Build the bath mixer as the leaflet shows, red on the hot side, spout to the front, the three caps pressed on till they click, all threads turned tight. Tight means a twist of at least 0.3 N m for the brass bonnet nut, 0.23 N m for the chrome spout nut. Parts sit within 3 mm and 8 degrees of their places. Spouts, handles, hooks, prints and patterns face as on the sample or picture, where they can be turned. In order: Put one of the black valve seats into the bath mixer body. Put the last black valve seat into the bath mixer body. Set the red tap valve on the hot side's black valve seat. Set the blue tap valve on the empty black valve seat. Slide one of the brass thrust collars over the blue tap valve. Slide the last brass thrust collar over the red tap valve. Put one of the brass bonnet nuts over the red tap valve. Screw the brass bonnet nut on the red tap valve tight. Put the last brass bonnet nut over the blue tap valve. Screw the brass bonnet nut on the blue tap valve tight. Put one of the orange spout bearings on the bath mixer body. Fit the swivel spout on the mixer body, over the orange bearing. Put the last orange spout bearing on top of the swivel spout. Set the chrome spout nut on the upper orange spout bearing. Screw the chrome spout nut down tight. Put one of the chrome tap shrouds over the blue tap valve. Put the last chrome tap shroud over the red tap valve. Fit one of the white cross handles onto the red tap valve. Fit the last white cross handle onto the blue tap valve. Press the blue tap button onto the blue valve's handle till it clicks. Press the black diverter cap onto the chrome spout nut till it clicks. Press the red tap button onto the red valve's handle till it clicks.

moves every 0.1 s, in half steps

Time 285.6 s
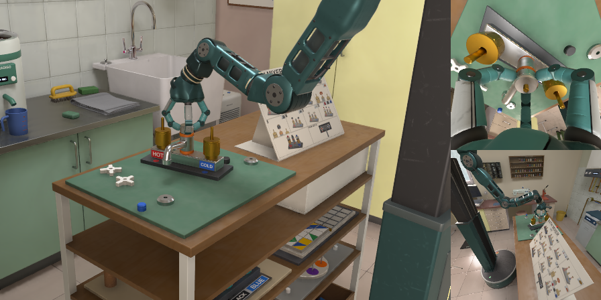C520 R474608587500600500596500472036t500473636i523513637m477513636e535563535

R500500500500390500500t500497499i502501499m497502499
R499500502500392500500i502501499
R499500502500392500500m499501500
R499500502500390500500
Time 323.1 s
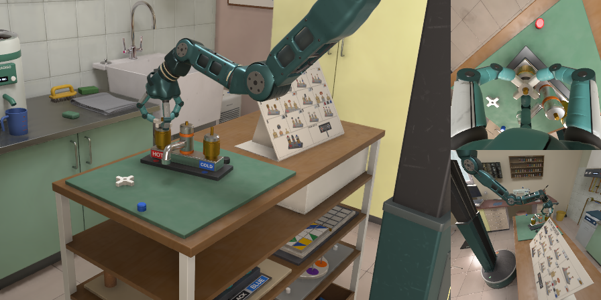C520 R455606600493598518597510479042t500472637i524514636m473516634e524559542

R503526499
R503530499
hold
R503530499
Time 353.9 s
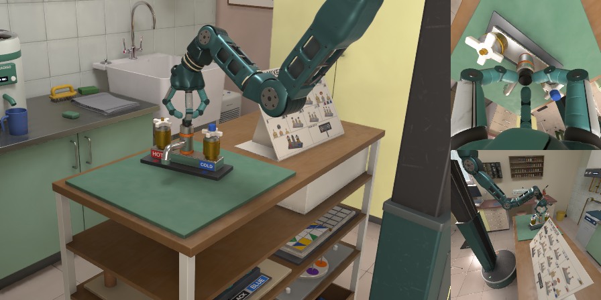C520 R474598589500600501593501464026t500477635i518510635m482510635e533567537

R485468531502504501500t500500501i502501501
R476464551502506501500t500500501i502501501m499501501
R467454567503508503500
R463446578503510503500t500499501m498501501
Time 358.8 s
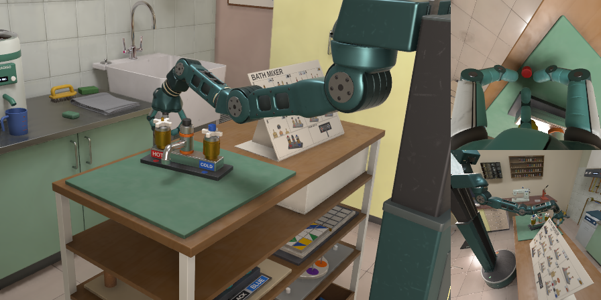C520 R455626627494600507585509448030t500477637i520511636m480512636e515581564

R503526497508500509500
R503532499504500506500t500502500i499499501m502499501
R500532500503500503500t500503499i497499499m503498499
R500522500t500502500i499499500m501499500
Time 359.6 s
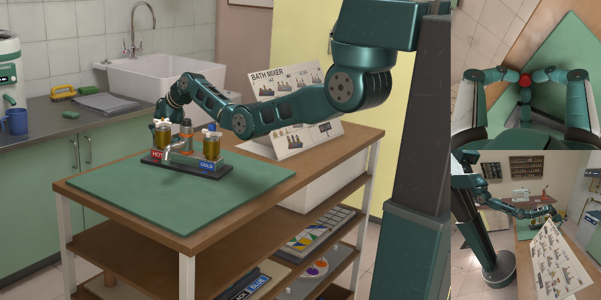C520 R456633627489599512585515449026t500479636i518510636m481511636e518590561

Rt500504500i496498500m504498500
Rt500504500
Rt500504500i496498500m504498500
R500502500t500499500i500500501m502499500
Rt500504497i494496496m506496496
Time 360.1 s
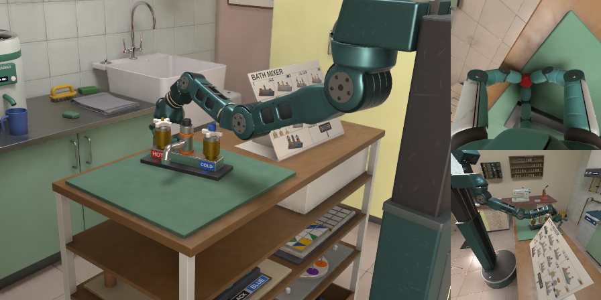C520 R456633627489599512584515449019t500483637i515509637m485509637e518590561

Rt500509493i487493490m513493490
Rt500513491i482490485m517490486
Ri484491487
R500500500
Rt500511493m517490486
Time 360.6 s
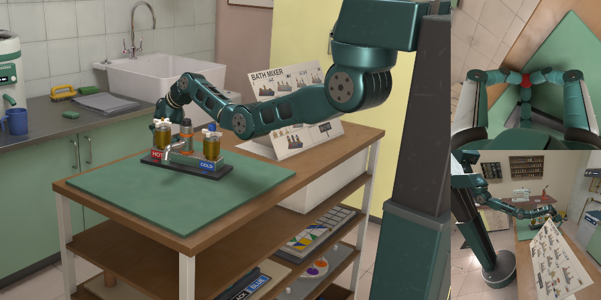C520 R456633627489599512585515449016t500484635i514508635m485508636e518590561

R500498500
R500494500
R500476500
R501454498
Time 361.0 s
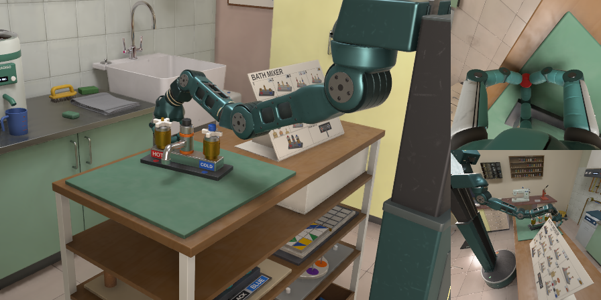C520 R456630627489599512584515449016t500484635i514508635m486508636e518589561

R500424494500498500500
R500404487499496497500
R500392475497494497500
R502396458498490495500
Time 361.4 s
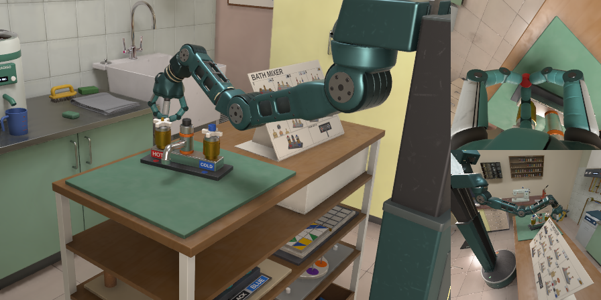C520 R456610623490599510586514451016t500484635i514508635m486508636e516584563

R500408439496486494500
R499424422494480494500
R501446410492478493500
R501466405492476491500
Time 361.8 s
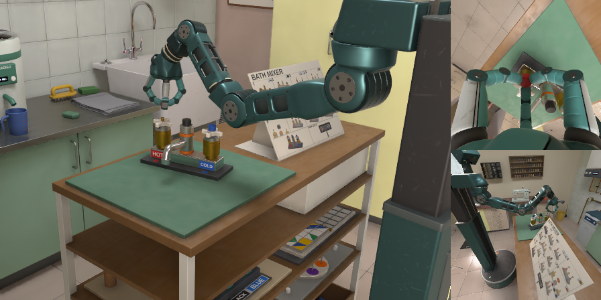C520 R456595607493600506593508464016t500484635i514508635m486508636e512582561

R501486422492480493500
R501496448493486496500
R500502475497494497500
hold
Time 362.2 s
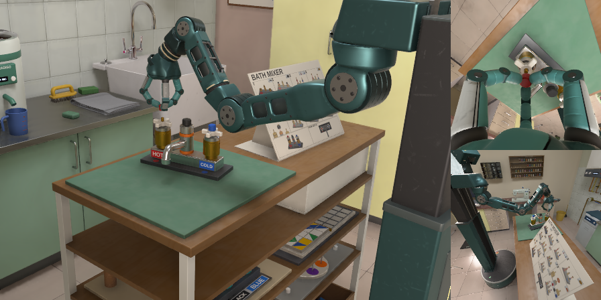C520 R456594597496600503596505471016t500484635i514508635m486508636e510584557

R501502498
Rt500511494m517490485
hold
hold
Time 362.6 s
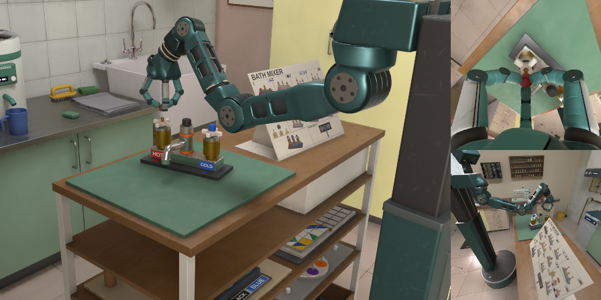C520 R456594597496600503596505471016t500484635i514508635m486508636e510584557

R499514502498498499500t500515489i478488480m523487477
R499526502t500516489i477487479m524486476
R500528500i477487478m524486475
R500520500
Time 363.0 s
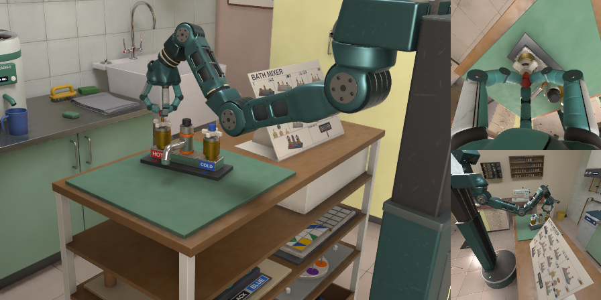C520 R456599597496600502596504472016t500484635i514508635m486508636e511586557

R500514500
R500512500
R500512500
R500512500
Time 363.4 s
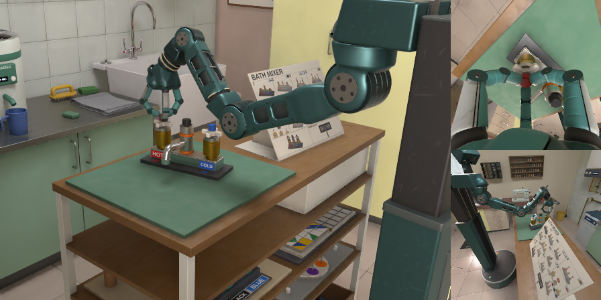C520 R456602597496600502596504472016t500484635i514508635m485508636e511588556

R500516500
R501522498
R501528498
R500534500
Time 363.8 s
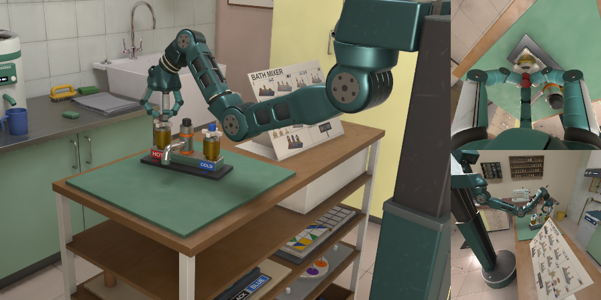C520 R456602597495600503596506472016t500484634i514508635m485508635e512589556

Rt500517488m524486478
hold
hold
R500520500t500509495i487492491m514492491
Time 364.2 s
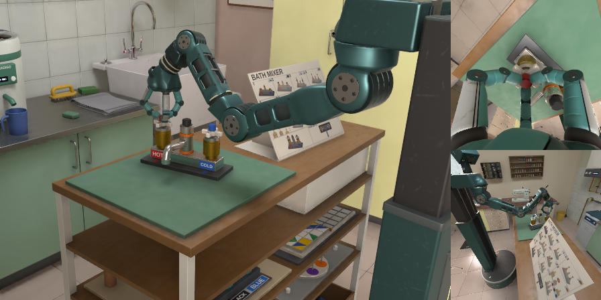C520 R456603597495600503596506472016t500484634i514508635m485508635e512589556

R500512500t500500501i499500500m501500500
R499506502t500499500i501500500m499500500
R500500500t500498500m499501500
R500486500t500498500i501501500m498501500
